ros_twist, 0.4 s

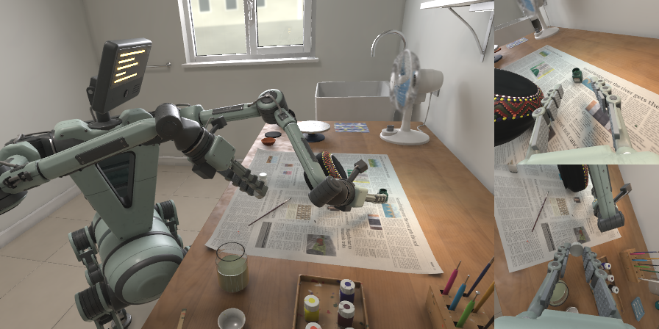R 567 223 956, 7 65 -75, 92 25 30, 26. L 598 593 824, -15 90 -41, 99 16 -1, 58. Camera 1078 -85 1283, -79 45 -41, 52 85 -6

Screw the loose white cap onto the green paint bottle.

right_twist: {linear: {x: -0.004, y: -0.004, z: -0.002}, angular: {x: -0.24, y: -0.22, z: 0.28}}
right_gripper: {position: 0.016}
left_twist: {linear: {x: -0.006, y: 0.051, z: -0.042}, angular: {x: 0.15, y: 0.00, z: 0.01}}
left_gripper: {position: 0.058}
